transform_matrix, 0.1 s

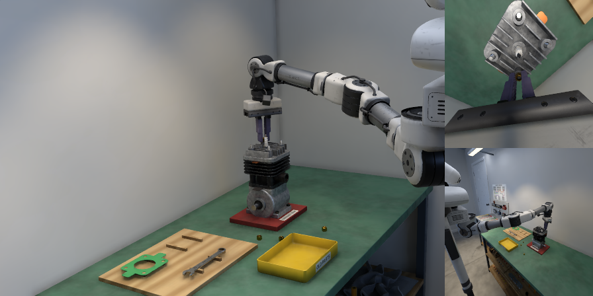R 838 -329 249, 1 0 -100, 62 78 1, 12. Base. Camera -61 1241 680, 54 -80 -25, -84 -55 -6
matrix: -0.783 0.622 0.005 0.838 0.622 0.783 0.003 -0.329 -0.003 0.006 -1.000 0.249; gripper: 0.012
base: 0.000 0.000 0.000

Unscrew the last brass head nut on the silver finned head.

matrix: -0.783 0.623 0.006 0.838 0.623 0.783 0.003 -0.329 -0.003 0.006 -1.000 0.249; gripper: 0.027
